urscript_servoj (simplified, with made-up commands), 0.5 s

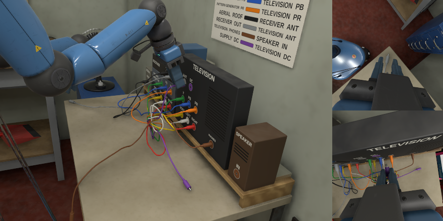R joints -27 21 94 -11 -94 24, 590 -7 1027, 41 -1 -91, -1 -100 0, 12. L joints 38 -2 94 -20 -93 90, 302 485 851, -22 26 -94, 77 63 0, 27. Torso joints 785. Base. Camera 236 -730 1308, 36 83 -43, 92 -38 5
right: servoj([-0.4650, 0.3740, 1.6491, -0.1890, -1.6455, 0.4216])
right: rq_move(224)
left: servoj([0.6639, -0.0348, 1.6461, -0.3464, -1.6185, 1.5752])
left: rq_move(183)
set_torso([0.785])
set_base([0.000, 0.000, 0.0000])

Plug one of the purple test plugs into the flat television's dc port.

right: servoj([-0.4834, 0.4252, 1.5320, -0.1860, -1.6034, 0.4509])
right: rq_move(255)
left: servoj([0.6643, -0.0335, 1.6438, -0.3462, -1.6178, 1.5750])
